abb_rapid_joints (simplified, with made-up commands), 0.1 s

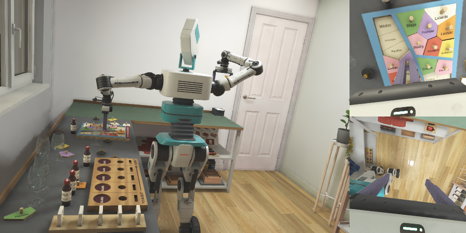R joints 17 124 12 115 -47 101 -152, 282 -373 423, 0 0 -100, 0 -100 0, 128. L joints 100 114 -122 120 -106 70 -85, 235 506 54, 3 0 -100, 100 -8 3, 11. Torso joints 375. Base. Camera -1669 539 614, 94 -27 -22, -25 -96 13
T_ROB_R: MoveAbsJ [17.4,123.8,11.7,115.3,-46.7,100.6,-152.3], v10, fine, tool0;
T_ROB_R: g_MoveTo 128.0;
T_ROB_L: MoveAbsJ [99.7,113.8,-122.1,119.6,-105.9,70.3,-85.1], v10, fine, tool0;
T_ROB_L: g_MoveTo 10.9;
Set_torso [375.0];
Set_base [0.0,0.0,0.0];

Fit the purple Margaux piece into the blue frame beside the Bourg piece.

T_ROB_R: MoveAbsJ [17.1,123.9,11.8,115.2,-46.7,100.4,-152.3], v20, fine, tool0;
T_ROB_L: MoveAbsJ [99.0,117.7,-123.0,121.9,-109.4,65.6,-85.1], v200, fine, tool0;
T_ROB_L: g_MoveTo 0.1;
Set_base [0.2,0.0,0.0];
